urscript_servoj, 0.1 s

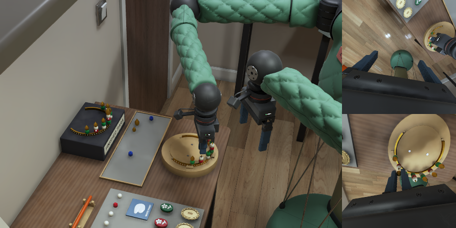R joints 86 30 -96 112 -96 84 -87, 665 10 905, 0 0 -100, -19 -98 0, 13. L joints 99 55 -85 126 -79 97 -108, 608 206 1120, 0 0 -100, 0 -100 0, 110. Torso joints 659. Base. Camera 1145 1067 1948, -26 -74 -62, -95 31 3
servoj([1.5028, 0.5231, -1.6668, 1.9593, -1.6812, 1.4664, -1.5100]) # right
rq_move(226) # right
servoj([1.7313, 0.9563, -1.4832, 2.1947, -1.3747, 1.6924, -1.8875]) # left
rq_move(0) # left
set_torso([0.659])
set_base([0.000, 0.000, 0.0000])

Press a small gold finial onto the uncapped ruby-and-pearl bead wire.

servoj([1.5020, 0.5229, -1.6673, 1.9576, -1.6820, 1.4660, -1.5113]) # right
rq_move(254) # right
